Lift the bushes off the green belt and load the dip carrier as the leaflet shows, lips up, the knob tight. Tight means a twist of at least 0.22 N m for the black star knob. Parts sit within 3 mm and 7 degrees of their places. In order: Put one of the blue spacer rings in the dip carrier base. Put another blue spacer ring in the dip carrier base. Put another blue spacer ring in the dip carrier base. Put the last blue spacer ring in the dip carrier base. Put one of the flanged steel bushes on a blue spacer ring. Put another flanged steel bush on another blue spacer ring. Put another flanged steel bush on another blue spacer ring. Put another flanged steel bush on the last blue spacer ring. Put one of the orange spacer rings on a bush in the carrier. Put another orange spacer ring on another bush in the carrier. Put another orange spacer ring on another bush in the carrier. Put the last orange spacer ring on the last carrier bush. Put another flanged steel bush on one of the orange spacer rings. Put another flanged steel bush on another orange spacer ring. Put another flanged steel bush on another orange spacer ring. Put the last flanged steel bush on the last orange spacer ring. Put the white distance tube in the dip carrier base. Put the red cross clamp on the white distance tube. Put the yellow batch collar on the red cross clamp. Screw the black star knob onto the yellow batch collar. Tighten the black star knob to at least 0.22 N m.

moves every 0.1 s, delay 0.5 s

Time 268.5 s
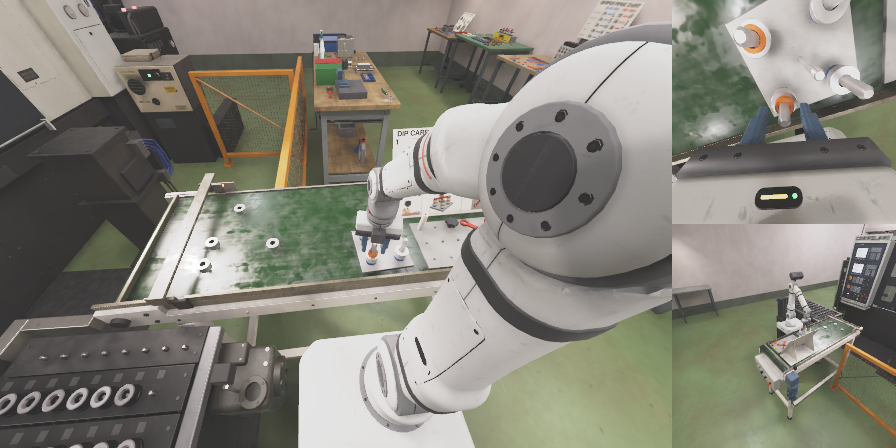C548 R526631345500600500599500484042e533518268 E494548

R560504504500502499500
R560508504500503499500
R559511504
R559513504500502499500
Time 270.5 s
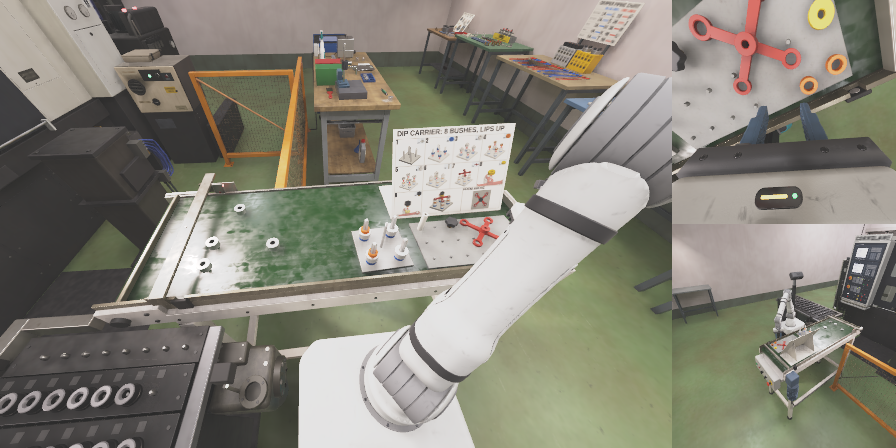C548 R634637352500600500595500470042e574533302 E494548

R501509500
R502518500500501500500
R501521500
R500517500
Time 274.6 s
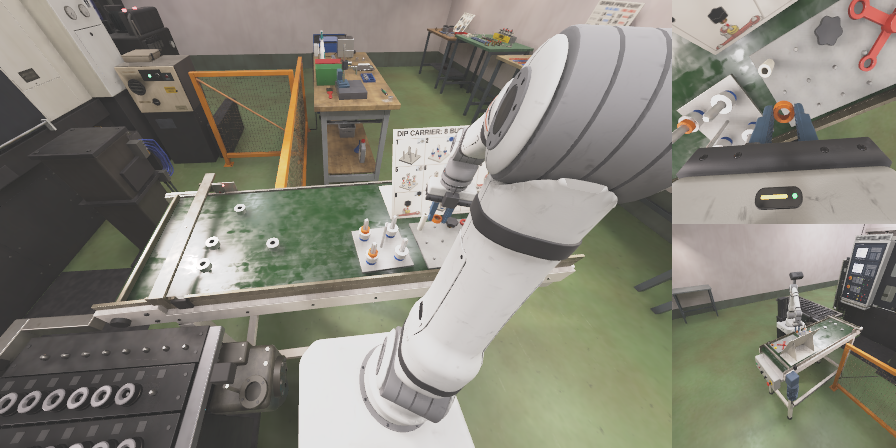C548 R567624366501600500596499472027e539520289 E494548

hold
hold
hold
hold
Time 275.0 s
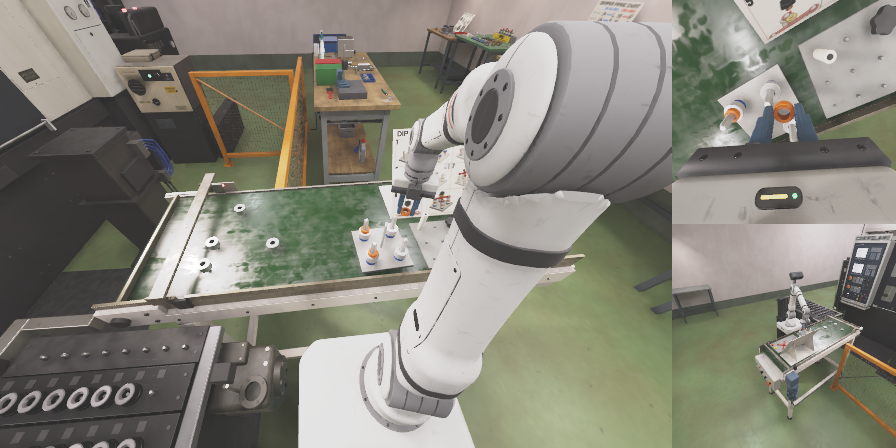C548 R547622369501600500596499474027e535520289 E494548

R500505500
R501510500
R501513500
R500515500
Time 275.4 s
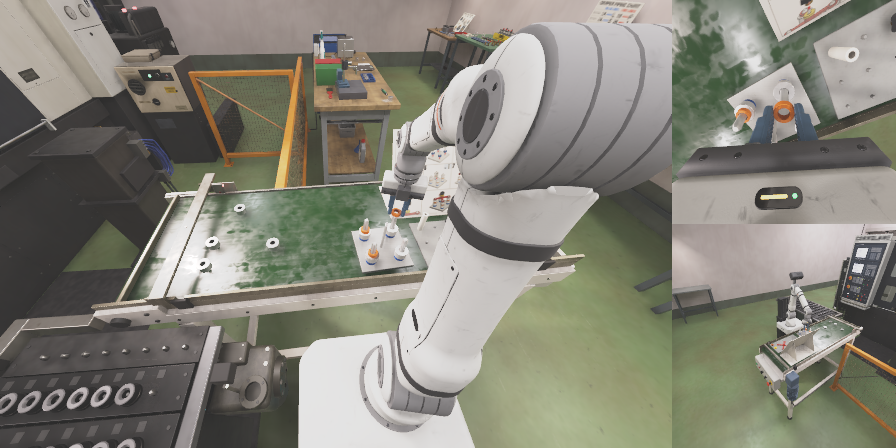C548 R544623370500600500597500474027e535520290 E494548

R500521500
R500527500
R500526499500500500500
R500520499500500500515
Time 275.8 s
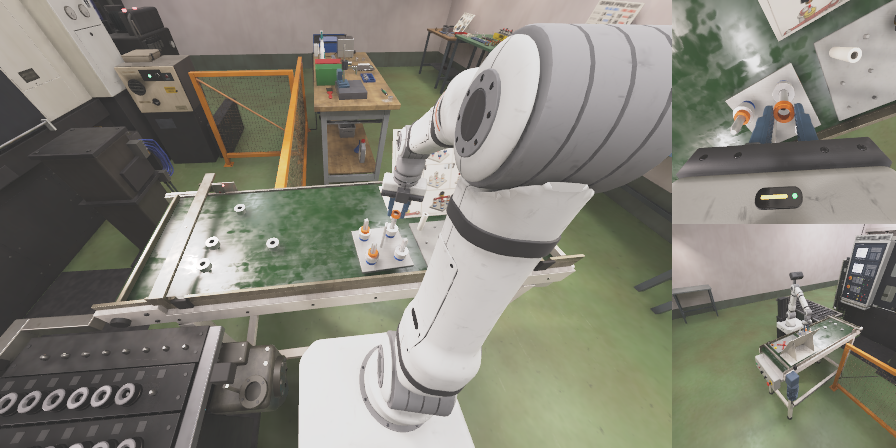C548 R545627370500600500596500474027e535520291 E494548

R500510499
hold
R500500500
hold
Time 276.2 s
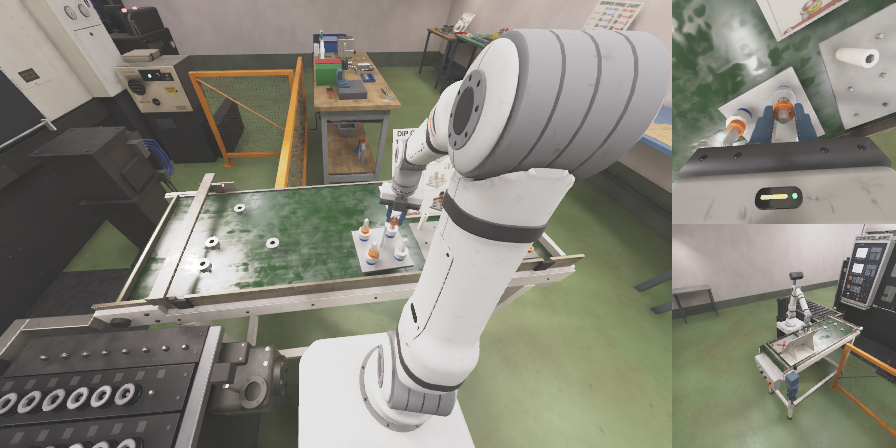C548 R544636370500600500596500474027e536522297 E494548

hold
hold
hold
R500485500
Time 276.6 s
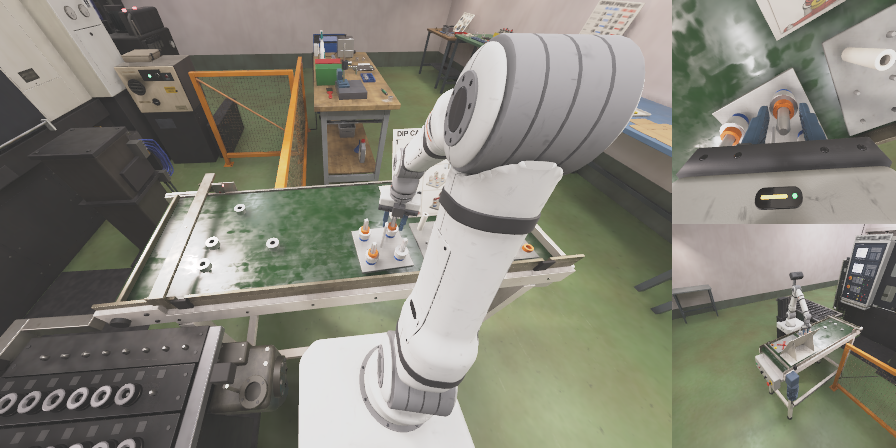C548 R544639370500600500596500474042e536522298 E494548

R501469500
R507456499
R515455498
R531470496
R546488494
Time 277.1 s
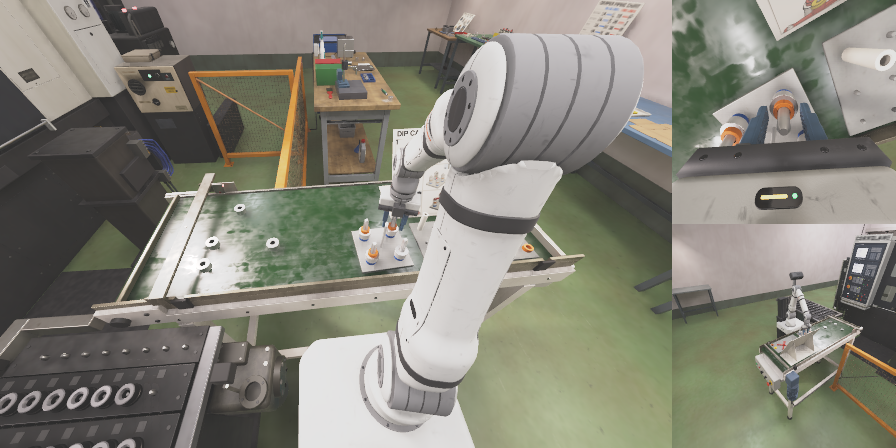C548 R544639370500600500596500474042e536522297 E494548

R555503493
R556508493
R555511492
R555511493500499499500
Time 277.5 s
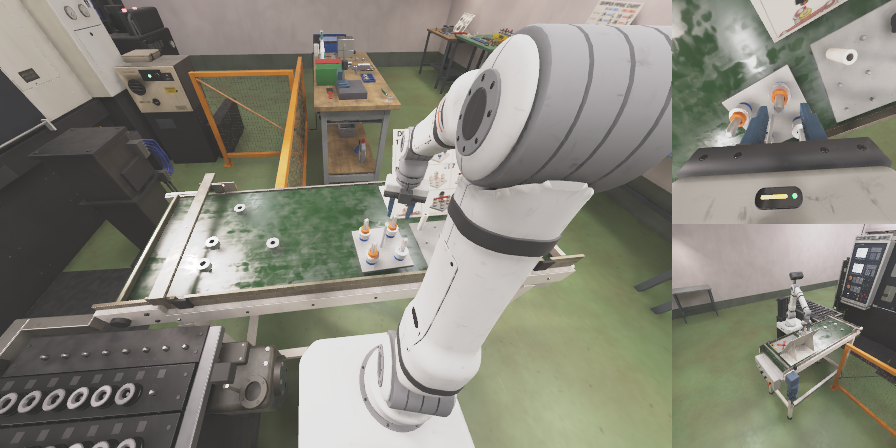C548 R548622370500600500597500474042e536520288 E494548

R556511493
R556511493
R556511492
R555512492500500500500
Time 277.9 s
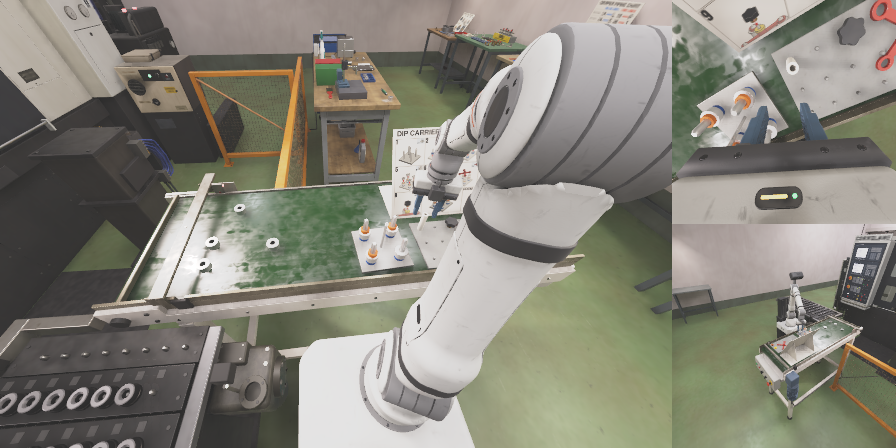C548 R570623367499600500596501474042e542521291 E494548

R555512493
R556512493
R556511493500499499500
R555511493
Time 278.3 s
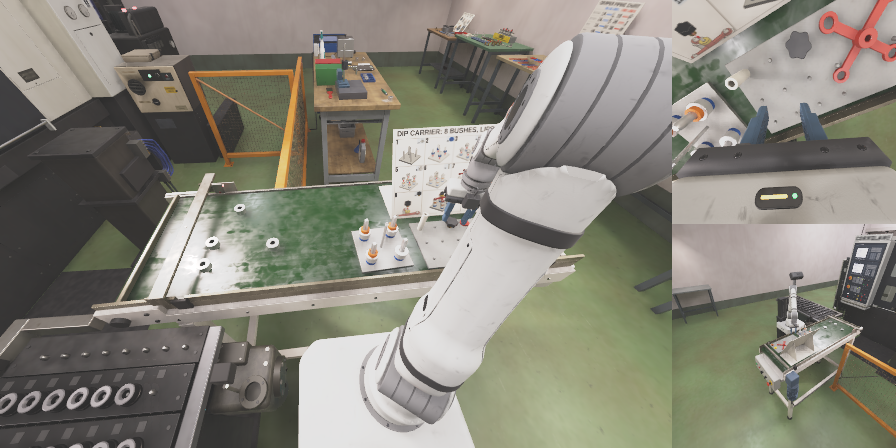C548 R592627364500600500597500475042e551523296 E494548

R555511493
R555511493
R555512493
R552512493
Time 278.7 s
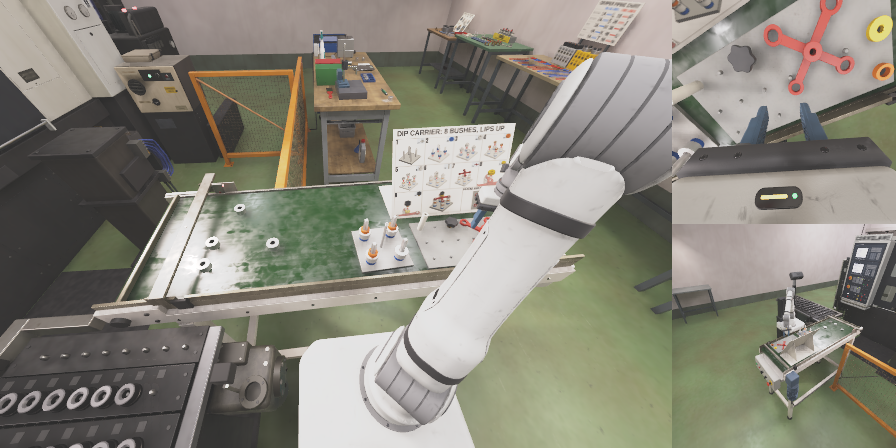C548 R615631361499600500597501475042e563528301 E494548

R541514495
R528515497
R513511498
R505505499
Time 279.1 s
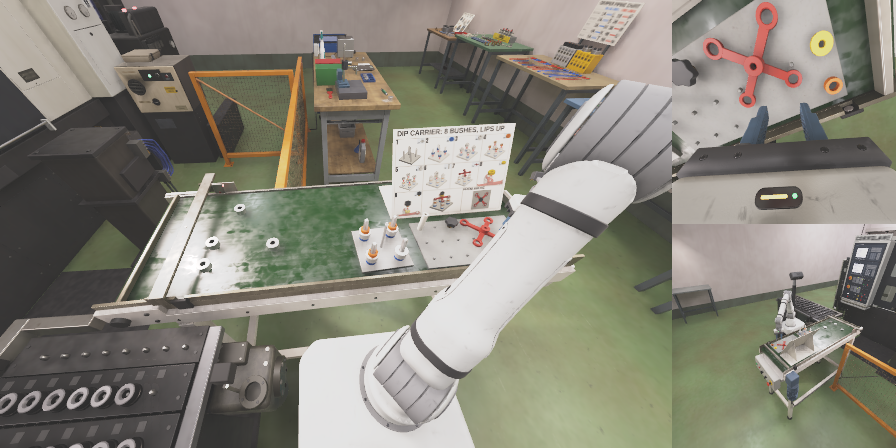C548 R637635358499600500597500475042e576535305 E494548

hold
hold
R499508501500499500500
R499516501
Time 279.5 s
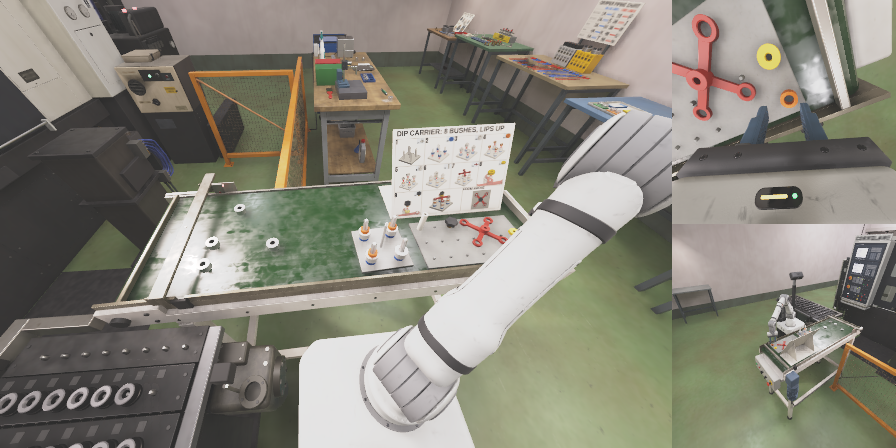C548 R652641356500600500597500475042e585542307 E494548

R499520501
R500516500
R500508499
R500503500
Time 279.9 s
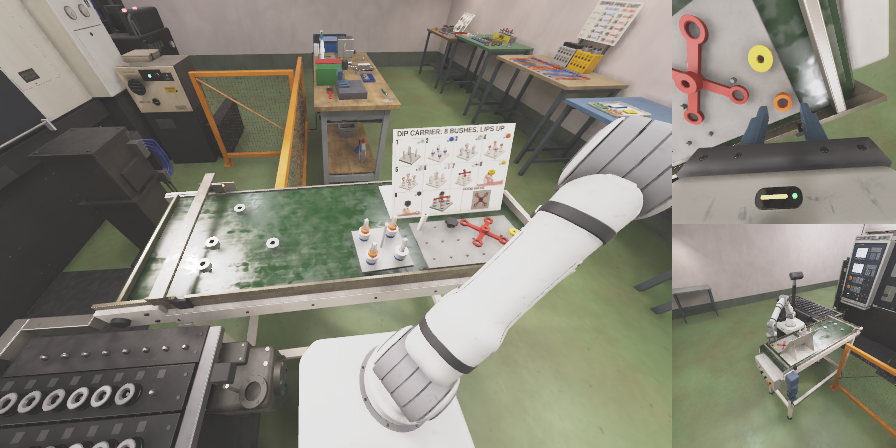C548 R652642356500600500597500475042e585542307 E494548

hold
R500500500500500500460
R500499500500500500460
R500499500500500500460
